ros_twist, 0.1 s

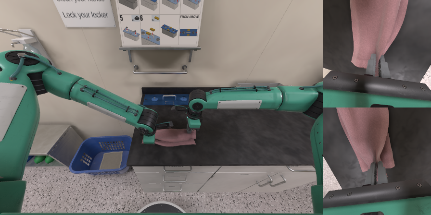R 496 -147 55, 1 1 -100, 100 -1 1, 5. L 462 54 29, 24 0 -97, -97 1 -24, 8. Base. Head 0 41. Camera 140 -1 537, 75 0 -66, 0 -100 0

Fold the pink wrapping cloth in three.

right_twist: {linear: {x: -0.001, y: 0.002, z: 0.008}, angular: {x: 0.00, y: 0.00, z: 0.00}}
right_gripper: {position: 0.006}
left_twist: {linear: {x: 0.000, y: 0.000, z: 0.000}, angular: {x: 0.00, y: 0.00, z: 0.00}}
left_gripper: {position: 0.006}
cmd_vel: {linear: {x: 0.000, y: 0.000}, angular: {z: 0.00}}
head: {pan: 0.00, tilt: 0.00}
